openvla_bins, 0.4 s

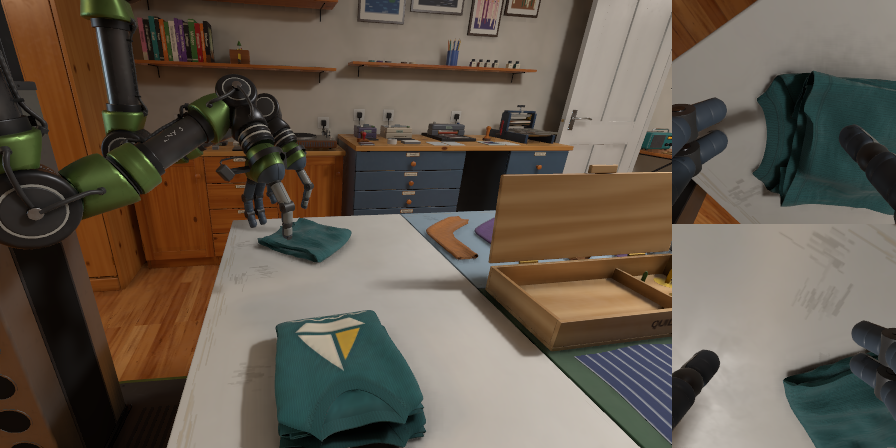R -125 1 641, 5 94 35, -68 -22 70, 86, tips 0 -52 146, 12 51 147, -12 51 147. L -126 -65 903, -5 94 34, 90 19 -39, 73, tips 0 46 146, 12 -45 147, -12 -45 147. Base. Camera 362, 3 -93 -37

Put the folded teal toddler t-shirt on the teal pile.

112 114 175 128 113 119 171 128 128 127 128 128 128 128 128 128 128 128 128 128 128 128 151 128 128 128 128 128 128 128 128 128 128 128 128
